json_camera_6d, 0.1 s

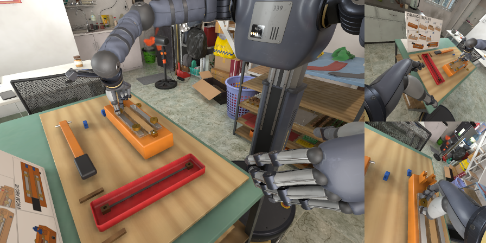R -235 -45 719, 2 84 54, -17 -53 83, 19, tips 15 29 124, 24 63 125, 6 64 125, -10 43 56, -22 42 51. L 152 38 278, -17 5 98, 92 -36 18, 96, tips 15 12 123, 21 -106 124, 4 -106 125, -13 -107 122, -28 -104 102. Base. Camera 441, -3 -84 -54
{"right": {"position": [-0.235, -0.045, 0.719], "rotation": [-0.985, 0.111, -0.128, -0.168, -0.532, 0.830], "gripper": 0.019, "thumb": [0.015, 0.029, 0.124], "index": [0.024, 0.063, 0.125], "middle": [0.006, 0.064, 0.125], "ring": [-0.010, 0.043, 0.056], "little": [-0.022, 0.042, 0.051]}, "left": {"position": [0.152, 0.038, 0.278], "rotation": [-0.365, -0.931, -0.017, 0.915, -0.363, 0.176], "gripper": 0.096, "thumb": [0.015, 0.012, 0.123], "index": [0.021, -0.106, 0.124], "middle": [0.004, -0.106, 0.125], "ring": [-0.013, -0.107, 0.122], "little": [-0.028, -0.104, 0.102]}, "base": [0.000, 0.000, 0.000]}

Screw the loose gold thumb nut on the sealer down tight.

{"right": {"position": [-0.235, -0.046, 0.719], "rotation": [-0.893, 0.261, -0.366, -0.449, -0.475, 0.757], "gripper": 0.021, "thumb": [0.015, 0.027, 0.124], "index": [0.024, 0.064, 0.125], "middle": [0.006, 0.065, 0.125], "ring": [-0.010, 0.043, 0.056], "little": [-0.021, 0.042, 0.051]}, "left": {"position": [0.153, 0.037, 0.278], "rotation": [-0.365, -0.931, -0.017, 0.915, -0.362, 0.177], "gripper": 0.096, "thumb": [0.015, 0.012, 0.123], "index": [0.021, -0.106, 0.124], "middle": [0.004, -0.106, 0.125], "ring": [-0.013, -0.107, 0.122], "little": [-0.028, -0.104, 0.102]}, "base": [0.000, 0.000, 0.000]}
